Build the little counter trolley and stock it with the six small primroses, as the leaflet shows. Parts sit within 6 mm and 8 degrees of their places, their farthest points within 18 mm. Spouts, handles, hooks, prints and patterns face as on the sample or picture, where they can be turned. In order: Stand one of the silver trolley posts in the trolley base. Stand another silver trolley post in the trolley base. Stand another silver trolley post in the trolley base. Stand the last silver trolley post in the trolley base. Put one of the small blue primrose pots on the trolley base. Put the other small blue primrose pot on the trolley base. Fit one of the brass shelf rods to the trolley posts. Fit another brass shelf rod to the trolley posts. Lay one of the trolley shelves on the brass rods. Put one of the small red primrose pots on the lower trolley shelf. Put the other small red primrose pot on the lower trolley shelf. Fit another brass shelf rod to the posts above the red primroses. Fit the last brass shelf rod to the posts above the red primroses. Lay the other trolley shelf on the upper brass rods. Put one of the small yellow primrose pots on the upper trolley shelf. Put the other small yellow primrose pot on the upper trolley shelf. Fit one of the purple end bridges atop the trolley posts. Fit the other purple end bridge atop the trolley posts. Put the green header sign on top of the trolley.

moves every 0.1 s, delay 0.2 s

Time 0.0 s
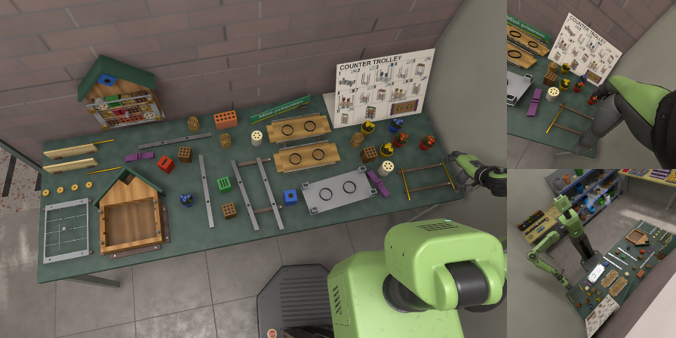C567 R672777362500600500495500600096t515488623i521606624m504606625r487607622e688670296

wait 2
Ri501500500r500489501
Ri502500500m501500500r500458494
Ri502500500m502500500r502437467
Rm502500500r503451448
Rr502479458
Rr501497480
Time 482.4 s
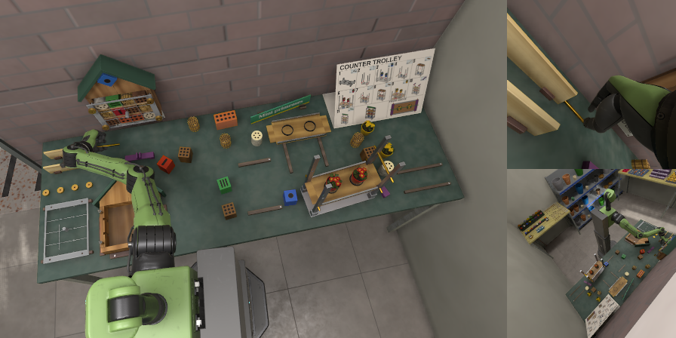C567 R338828418531593520476487596007t515532624i516562626m507545572r490540565e400782359

hold
Rm500499501
Rm499499501
hold
R498498498500499500500m500500501
R495494495500498499500
R490488488499496499500
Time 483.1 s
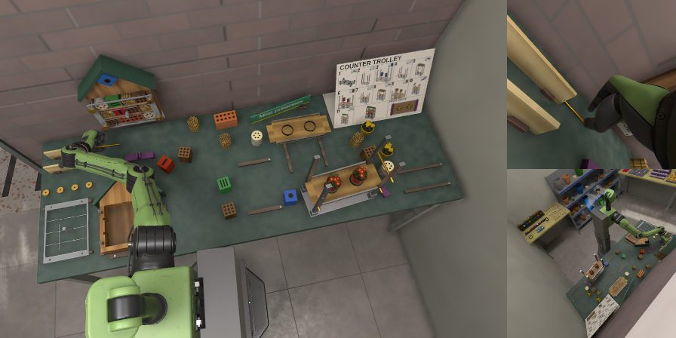C567 R338828417531593520476487596006t515532624i516562626m506543574r490540566e400782359

R483482480497493498500
R478477472496491497500
R475474465495489497500
R475474459495487497500
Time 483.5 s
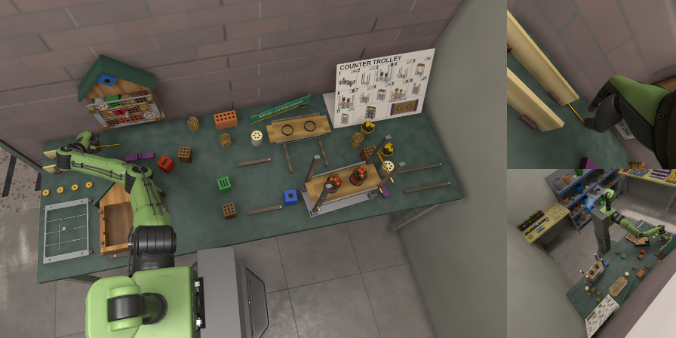C567 R332822411531593520468490594006t515532624i516562626m506544575r490540566e396781357

R477476456495486497500
R479478455495486496500
R481480454494485496500
R482483452494485497500
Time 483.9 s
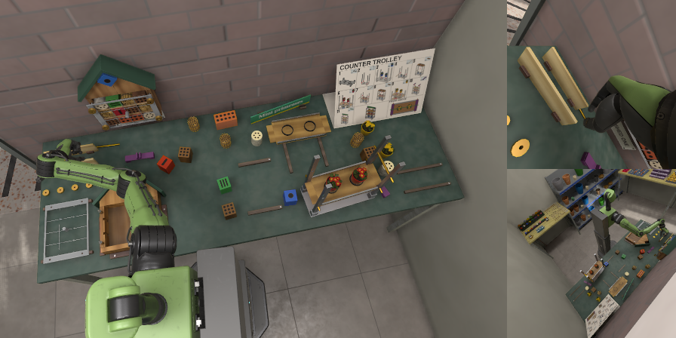C567 R322811394531593519450499587006t515532624i516562626m506544575r490540566e390783352

R484485451494485497500
R487487450494485497500
R489489450495485497500
R491492455495486498500
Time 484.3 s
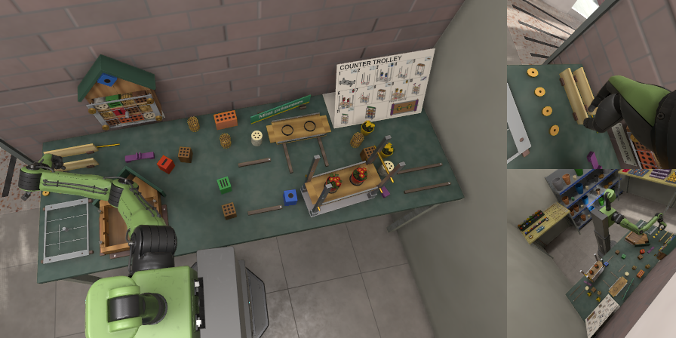C567 R314804373532593519432508573006t515532624i516562626m506544575r490540566e383785344

R493494462496489498500
R495496471496492499500
R497498481498495499500
R499499490499497499500
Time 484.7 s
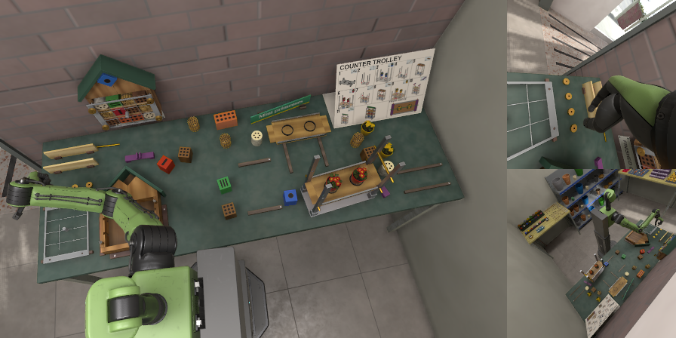C567 R311801356531593519420515558006t515532624i516562626m506544575r490540566e379788336

hold
hold
hold
R500500499
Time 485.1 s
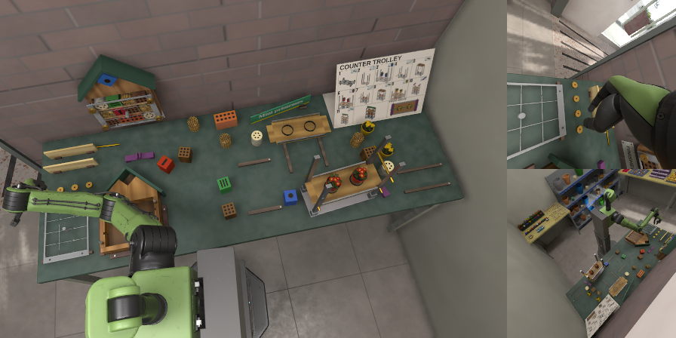C567 R310800352531593518418516555006t515532624i516562626m506544575r490540566e378788335

hold
Rt500495501i499506501
Rt500482502i499521502
Rt500468501i499533500
Rt500465498i500533497
Rt500473496i500523496
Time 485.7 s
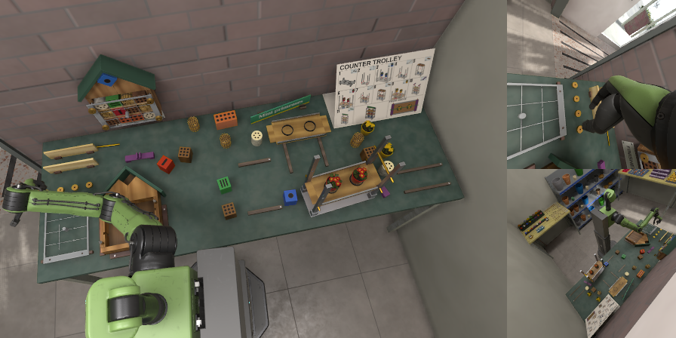C567 R310800352531593518418516555034t515514626i515583628m506544575r490540566e378788335

Ri501511497
hold
hold
Rt500508502i500493502
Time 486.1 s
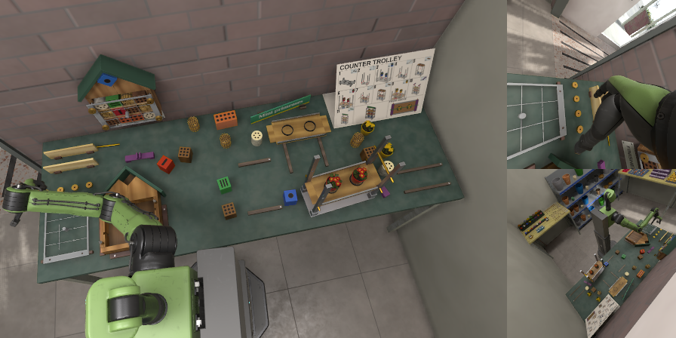C567 R310800352531593518418516555071t515488623i515605624m506544575r490540566e378788335

Rt500516501i499483499
Rt500517498i499483496
Rt500512494i500487490
Rt501511487i502488485
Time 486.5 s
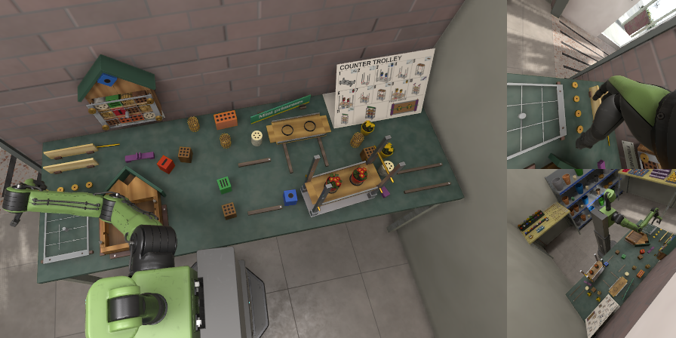C567 R310800352531593518418516555053t515499624i515592624m506544575r490540566e378788335

Rt501510485i502489488
Rt501511489i501490494
Rt501512494i501491498
Ri501492500
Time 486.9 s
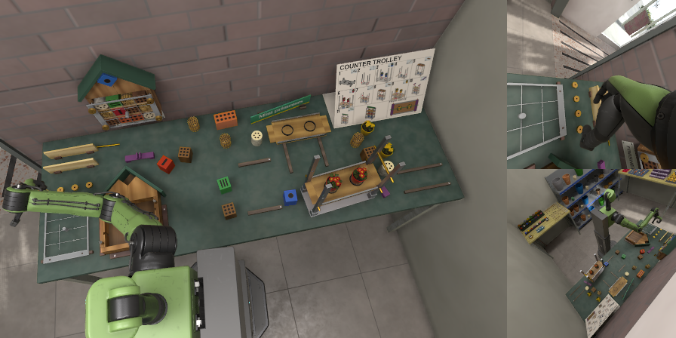C567 R310800352531593518418516555028t516516608i517574608m506544575r490540566e378788335

Rt501510500
Rt501504501i500499500
Rt499496500i500498499m500500499r500500499
Rt500496500i500497500r500499500
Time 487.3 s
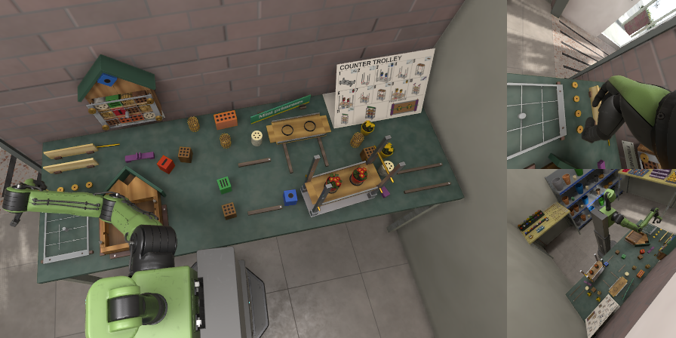C567 R310800352531593518418516555012t517528607i517567608m506544575r490540566e378788335

Rt500502499r500500501
Rr500500501
Rt500505500m500500501
Rt500501499i500498499m499500500r500500499
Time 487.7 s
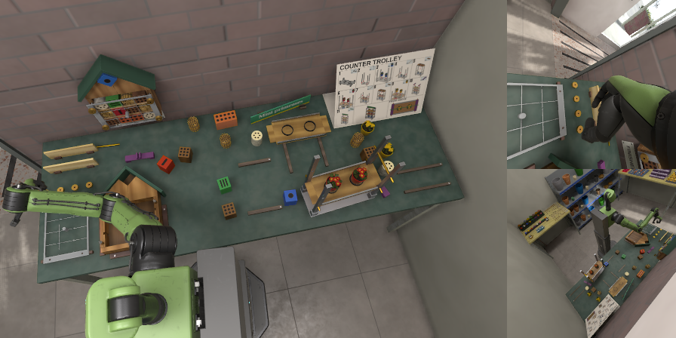C567 R310800352531593518418516555011t517527606i518564608m507544574r490540567e378788335

Rt500501500i500500499m500500501
Ri500498499m500501500
Ri500501500m500500501
hold
B501500500
B508500493
B521500479
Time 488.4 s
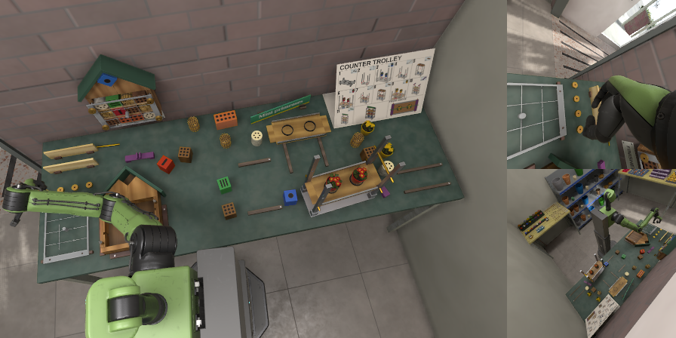C567 R310800352531593518418516555009t517530606i518564607m506543575r490540566e378788335

B537499462
B549498450
R498502501 B555497444
R500501501500501500500 B555497445
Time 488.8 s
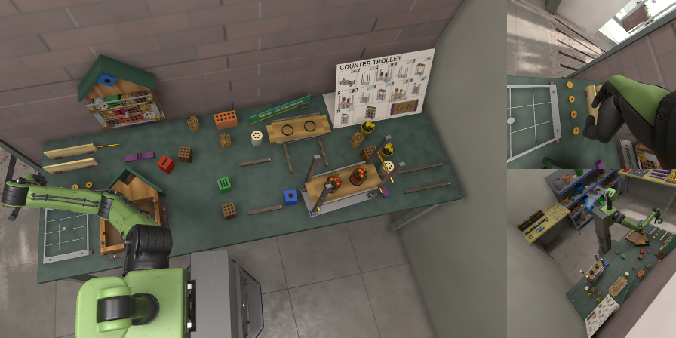C567 R308800359531593517421516560009t517530606i518564607m506543575r490540566e374788338

Rm500500499 B550498451
R501499500 B539498462
B524499475
R502498499 B509500489
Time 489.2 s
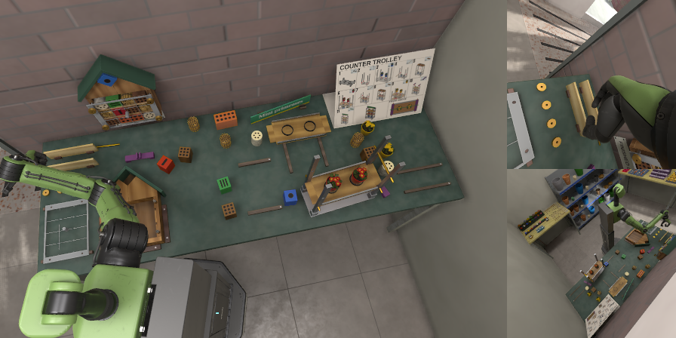C567 R303800382534593511434516573009t517530606i518564607m506543574r490540566e365788351

R502498498 B498500487
R502498498 B493500469
B491500451
R501500502 B491500445
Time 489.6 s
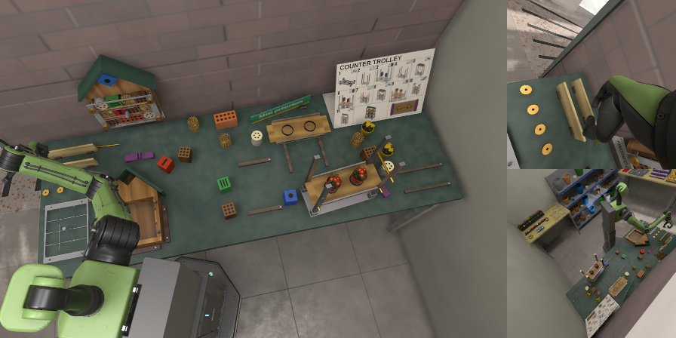C567 R306800388535593509437516576009t517530606i518564607m506543574r490540566e369788354

B493500451
B495500466
hold
R498500499500499500500
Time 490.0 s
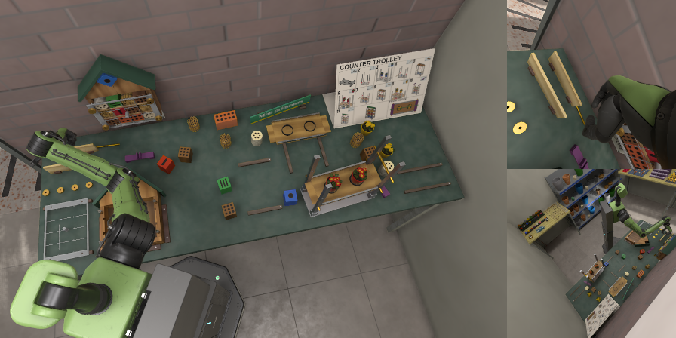C567 R331800403535593503450516585009t517530606i518564607m506543574r490540566e386788359

hold
hold
R501500500
hold
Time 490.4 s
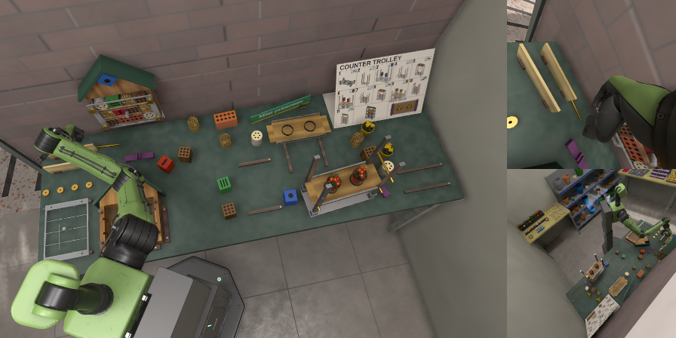C567 R332800404536593503450516585009t517530606i518564607m506543574r490540566e387788359

hold
R498501502500501501500
R495502506501502503500
R491506512503503506500
